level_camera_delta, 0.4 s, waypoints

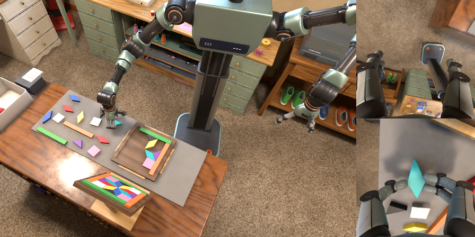R -298 1160 699, 0 100 0, -9 0 -100, 28, tips 0 -24 130, 12 22 131, -12 22 131. L 559 857 531, 0 100 0, -98 0 18, 126, tips 0 75 145, 12 -74 147, -12 -74 147. Base. Camera 2084, 5 84 54, 100 -6 0

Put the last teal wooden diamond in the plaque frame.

R510469492500501499485t500503499i500497499m500498500 L500500500500500500500 B500500499
